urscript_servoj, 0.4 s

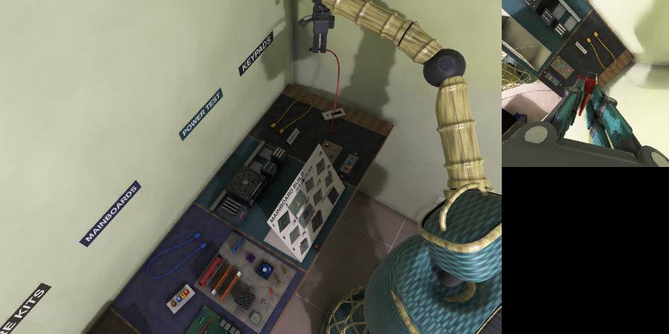R joints 127 32 50 51 -55 -98 -33, 918 -416 537, -1 0 -100, 69 -73 -1, 16. Torso joints 732. Base. Camera 122 444 1513, 47 -26 -85, -63 -77 -11
servoj([2.2238, 0.5512, 0.8774, 0.8849, -0.9574, -1.7040, -0.5812])
rq_move(219)
set_torso([0.732])
set_base([0.000, 0.000, 0.0000])

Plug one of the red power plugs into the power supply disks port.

servoj([2.2264, 0.5483, 0.8767, 0.8790, -0.9559, -1.7094, -0.5837])
rq_move(255)
set_base([0.000, 0.000, 0.0001])
